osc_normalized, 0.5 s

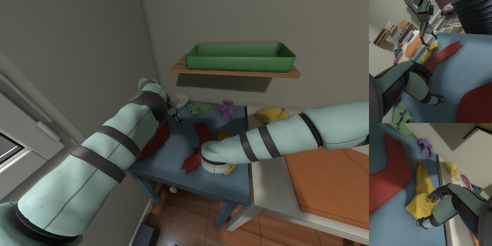R 499 -14 788, 0 0 -100, 88 -47 0, 55, tips 12 5 105, 18 73 105, 3 73 105. L 623 246 842, 0 -1 -100, 13 99 -1, 53, tips 13 -7 105, 18 -72 105, 3 -72 105. Base. Head 17 29. Camera 218 28 1259, 68 26 -68, 29 -96 -8

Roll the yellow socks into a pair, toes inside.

[-0.008, 0.004, -0.163, -0.057, -0.102, 0.001, -0.11, 0.001, 0.032, -0.003, 0.000, -0.037, 0.000, 0.000, -0.019, 0.000, 0.000, 0.000, 0.000, 0.000, 0.000, 0.000, -0.31, 0.000, 0.000, 0.000, 0.000, 0.000, 0.000, 0.000, 0.000, 0.000, 0.000, 0.000, 0.000, 0.000, 0.000]
